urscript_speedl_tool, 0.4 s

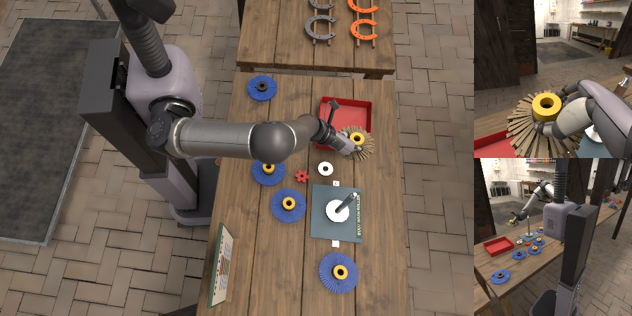R 304 913 416, 58 71 41, 58 0 -82, 25, tips 13 14 104, 12 65 105, 6 37 53, -9 36 47. Base. Camera 1141, -7 92 37, 100 8 0

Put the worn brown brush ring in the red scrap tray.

speedl(in_tool([-0.028, -0.119, 0.211, 0.16, 0.00, -0.17]), a=5)
rq_move(225)
set_thumb([0.000, 0.000, 0.000])
set_index([0.000, 0.000, 0.000])
set_middle([0.000, 0.000, 0.000])
set_ring([0.000, 0.000, 0.000])
set_base([0.000, 0.000, 0.000])
